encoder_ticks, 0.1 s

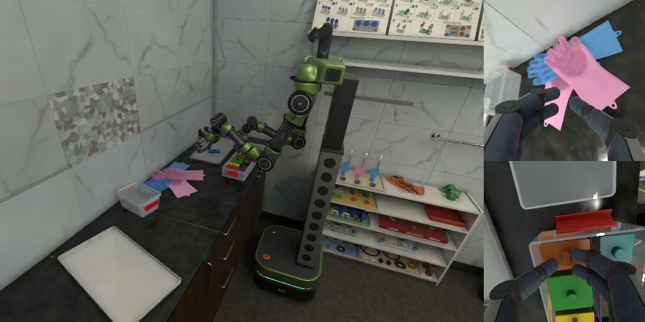R joints -23 -3 118 -16 -81 -156, 464 -89 81, -3 0 -100, -100 6 3, 15, tips 0 -16 145, 12 16 147, -12 16 147. L joints 0 15 113 19 -109 64, 628 224 195, 61 28 -74, -26 -81 -52, 12, tips 0 15 145, 12 -14 147, -12 -14 146. Torso joints 686. Base. Camera -10 1477 866, 25 -85 -46, -95 -31 6
1786,2017,3396,1862,1131,273,15,0,-16,145,12,16,147,-12,16,147,2045,2222,3334,2263,811,2777,12,0,15,145,12,-14,147,-12,-14,146,686,0,0,2048

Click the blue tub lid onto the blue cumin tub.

1810,2082,3351,1819,1090,334,17,0,-17,145,12,16,147,-12,17,147,2046,2222,3332,2264,811,2777,12,0,16,145,12,-14,147,-12,-14,146,687,0,0,2048
